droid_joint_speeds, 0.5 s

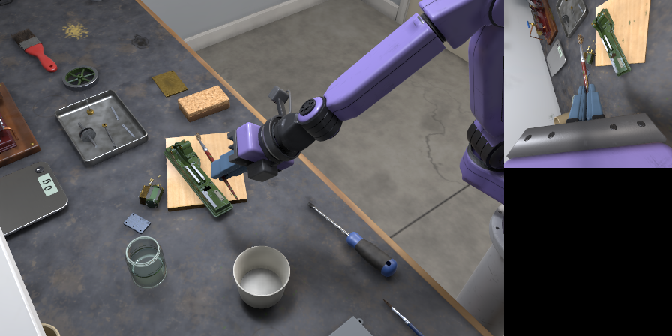R joints 35 -58 16 117 -74 21 -23, 555 32 1074, 70 -7 -71, -67 -40 -62, 5. Camera 407 561 1688, 12 -66 -74, -98 -18 0

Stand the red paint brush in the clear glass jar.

[-0.23, 0.16, 0.06, -0.38, 0.68, 0.09, 0.29, 1.00]
